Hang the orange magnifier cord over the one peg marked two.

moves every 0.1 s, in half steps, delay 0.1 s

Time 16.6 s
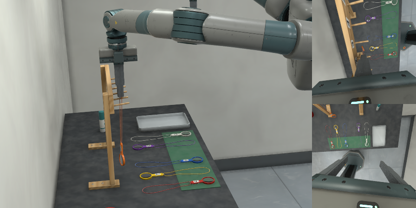C520 R531606758500600500508500600128e570554832 L460648682500600500599500511000e519575620

hold
hold
hold
hold
hold
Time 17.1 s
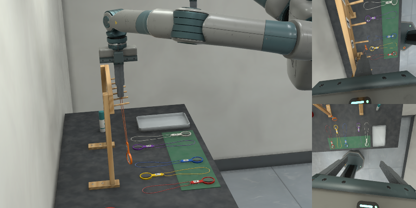C520 R531606758500600500508500600128e570554832 L460648682500600500599500511000e519575620

hold
hold
hold
hold
hold
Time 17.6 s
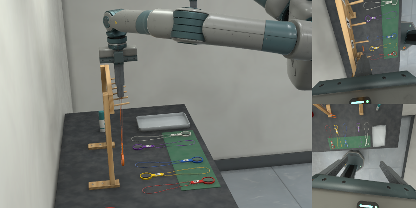C520 R531606758500600500508500600128e570554832 L460648682500600500599500511000e519575620

hold
hold
hold
hold
hold
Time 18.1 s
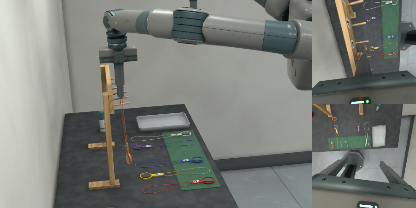C520 R531606758500600500508500600128e570554832 L460648682500600500599500511000e519575620

hold
hold
hold
hold
hold
